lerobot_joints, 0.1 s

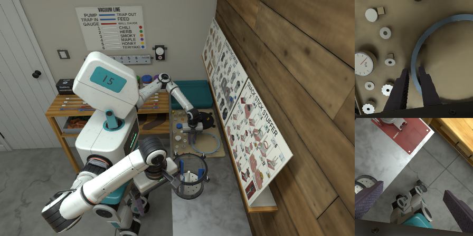R joints 162 50 -126 88 -49 115 -101, 359 -338 1295, 0 0 -100, -72 -70 0, 128. L joints 103 62 -123 108 -91 68 -35, 422 331 875, 0 0 -100, 98 19 0, 22. Torso joints 394. Base. Camera 481 -702 1997, -11 75 -66, 99 15 -1
{"right_j1.pos": 161.6, "right_j2.pos": 50.4, "right_j3.pos": -126.0, "right_j4.pos": 88.3, "right_j5.pos": -49.2, "right_j6.pos": 115.1, "right_j7.pos": -101.2, "right_grip.pos": 100, "left_j1.pos": 103.3, "left_j2.pos": 62.5, "left_j3.pos": -122.7, "left_j4.pos": 107.9, "left_j5.pos": -90.6, "left_j6.pos": 68.3, "left_j7.pos": -35.1, "left_grip.pos": 17, "t1.pos": 394.0, "forward.pos": 0.0, "left.pos": 0.0, "turn_left.pos": 0.0}

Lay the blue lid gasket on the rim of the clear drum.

{"right_j1.pos": 161.6, "right_j2.pos": 50.4, "right_j3.pos": -126.0, "right_j4.pos": 88.3, "right_j5.pos": -49.2, "right_j6.pos": 115.1, "right_j7.pos": -101.2, "right_grip.pos": 100, "left_j1.pos": 103.3, "left_j2.pos": 62.4, "left_j3.pos": -122.7, "left_j4.pos": 107.8, "left_j5.pos": -90.6, "left_j6.pos": 68.4, "left_j7.pos": -35.1, "left_grip.pos": 0, "t1.pos": 394.0, "forward.pos": 0.1, "left.pos": 0.0, "turn_left.pos": 0.0}
